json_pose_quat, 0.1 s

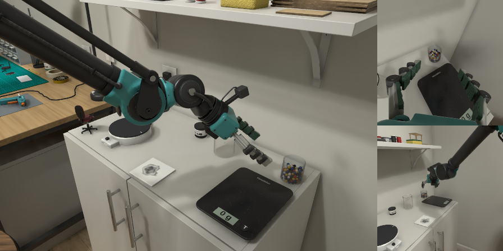R 439 -757 136, 8 -76 -65, -100 -4 -7, 96. Camera -173 -559 540, 88 -2 -48, -3 -100 -1
{"arm": {"position": [0.439, -0.757, 0.136], "rotation": [0.265, 0.643, -0.642, 0.323], "gripper": 0.096}}

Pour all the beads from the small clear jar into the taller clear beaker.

{"arm": {"position": [0.457, -0.789, 0.109], "rotation": [0.286, 0.664, -0.604, 0.336]}}
